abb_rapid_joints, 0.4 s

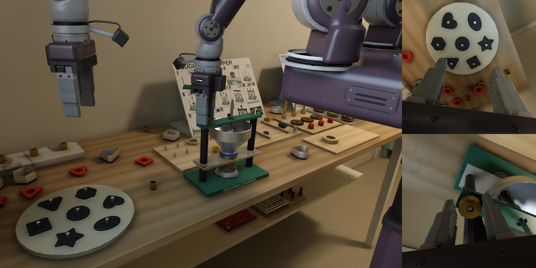R joints -51 45 25 76 1 34 -150, 345 169 209, 0 1 -100, 35 -94 -1, 37. L joints 40 34 22 82 0 42 1, 404 476 290, 0 0 -100, -65 76 0, 60. Torso joints 878. Base. Camera -169 740 480, 63 -68 -38, -72 -69 3
T_ROB_R: MoveAbsJ [-51.3,44.8,24.8,76.0,0.6,34.2,-149.9], vmax, fine, tool0;
T_ROB_R: g_MoveTo 37.1;
T_ROB_L: MoveAbsJ [39.7,33.7,22.1,82.4,-0.4,41.6,0.8], vmax, fine, tool0;
T_ROB_L: g_MoveTo 60.0;
Set_torso [878.2];
Set_base [0.0,0.0,0.0];

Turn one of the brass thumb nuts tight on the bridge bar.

T_ROB_R: MoveAbsJ [-51.5,44.9,24.7,75.8,-0.3,34.3,-148.4], vmax, fine, tool0;
T_ROB_R: g_MoveTo 25.3;
T_ROB_L: MoveAbsJ [39.8,33.8,22.1,82.4,-0.3,41.6,0.7], vmax, fine, tool0;
